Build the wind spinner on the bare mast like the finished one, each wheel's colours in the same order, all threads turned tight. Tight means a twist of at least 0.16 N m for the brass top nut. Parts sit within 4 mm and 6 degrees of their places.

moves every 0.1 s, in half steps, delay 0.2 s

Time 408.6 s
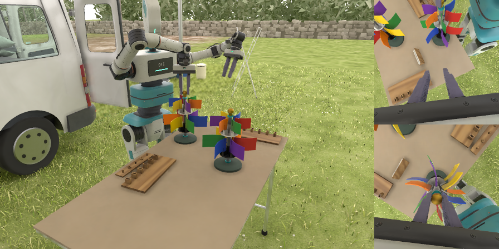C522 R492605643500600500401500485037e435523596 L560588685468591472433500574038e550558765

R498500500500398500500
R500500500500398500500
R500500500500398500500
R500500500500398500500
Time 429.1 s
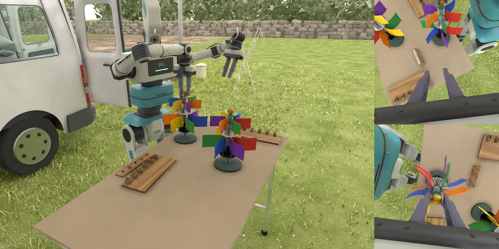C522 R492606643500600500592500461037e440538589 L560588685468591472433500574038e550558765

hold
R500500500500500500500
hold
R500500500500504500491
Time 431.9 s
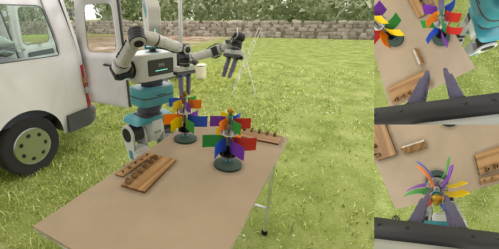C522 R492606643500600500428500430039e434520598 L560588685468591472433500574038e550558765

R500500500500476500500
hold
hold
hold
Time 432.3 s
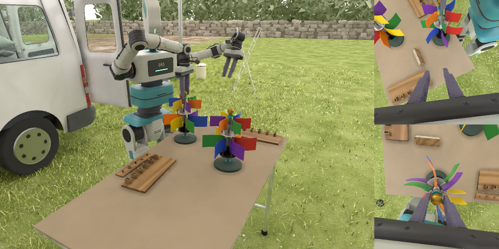C522 R492606643500600500445500417037e435522597 L560588685468591472433500574038e550558765

hold
R500500500500500500494
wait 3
R500500500500500500494
hold
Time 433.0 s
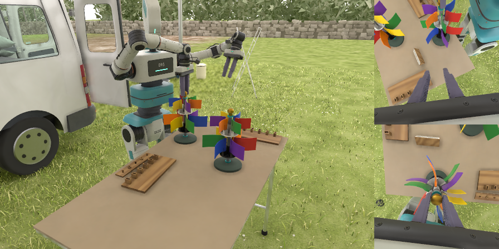C522 R492606643500600500445500417031e435522597 L560588685468591472433500574038e550558765

hold
hold
R500500500500500500494
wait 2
R500500500500508500500
R500500500500518500500
R500500500500528500500
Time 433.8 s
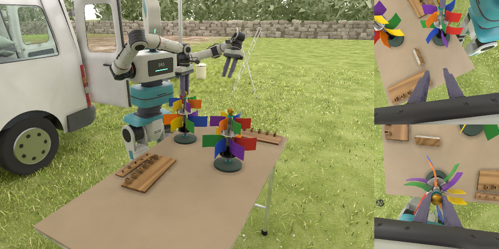C522 R492606643500600500443500418029e435522597 L560588685468591472433500574038e550558765

R500500500500536500500
R500500500500540500500
R500500500500540500500
R500500500500538500500
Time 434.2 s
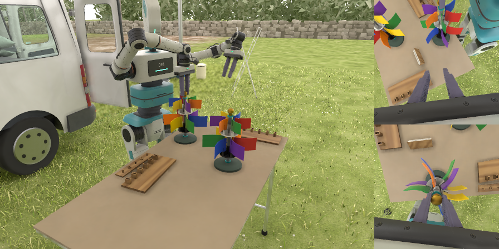C522 R492606643500600500425500433029e434520598 L560588685468591472433500574038e550558765

R500500500500538500500
R500500500500540500500
R502500500500540500500
R500500500500540500500
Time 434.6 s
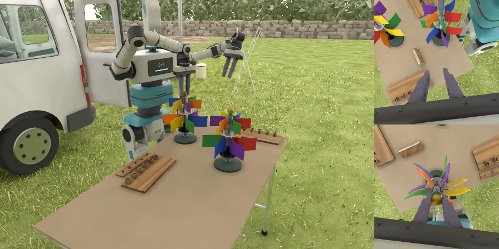C522 R492606643500600500412500453029e434518600 L560588685468591472433500574038e550558765

R500500500500540500500e497482520
R500500500500540500500
R502500500500538500500
R502500500500530500500
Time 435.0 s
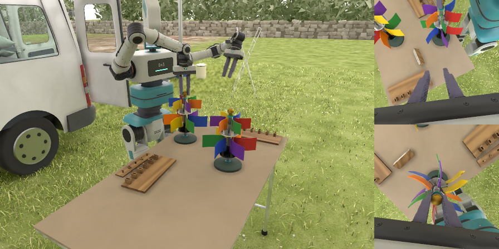C522 R492606643500600500401500484029e432514604 L560588685468591472433500574038e550558765

R500500500500522500500
R500500502500514500500
hold
hold
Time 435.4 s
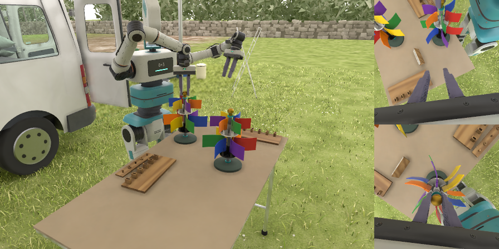C522 R492606643500600500400500501029e432512606 L560588685468591472433500574038e550558765

R502500502500502500515
hold
hold
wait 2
R500500500
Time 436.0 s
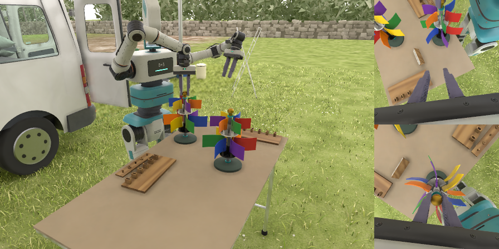C522 R492606643500600500400500501033e432512606 L560588685468591472433500574038e550558765

hold
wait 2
R500482500
R500460500
R500438500
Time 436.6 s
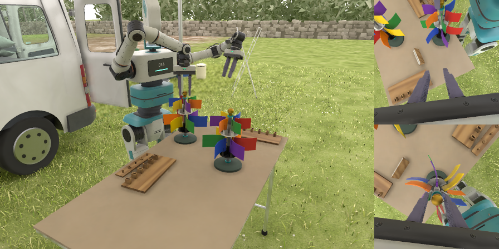C522 R492606643500600500400500502044e432512606 L560588685468591472433500574038e550558765

R498424500
R500418500
R500422500
R500438502
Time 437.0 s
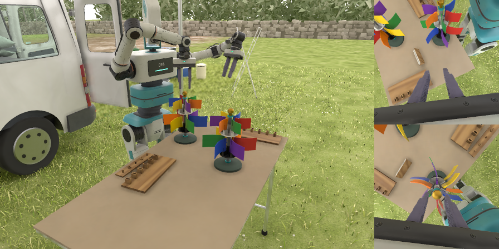C522 R492591643500600500400500502044e427508607 L560588685468591472433500574038e550558765

R500458500
R500480500
R500494500
R500500500
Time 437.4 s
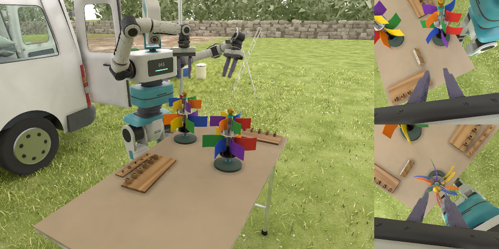C522 R492579643500600500400500502044e425507609 L560588685468591472433500574038e550558765

hold
hold
hold
hold
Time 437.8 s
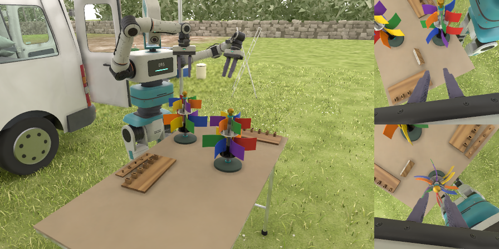C522 R492579643500600500400500502044e425507609 L560588685468591472433500574038e550558765

hold
hold
hold
hold
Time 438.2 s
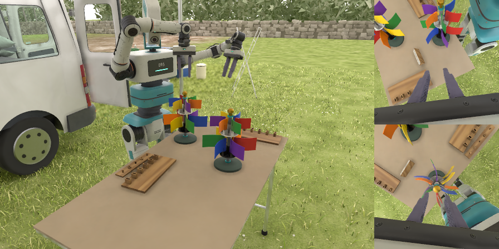C522 R492579643500600500400500502044e425507609 L560588685468591472433500574038e550558765

done
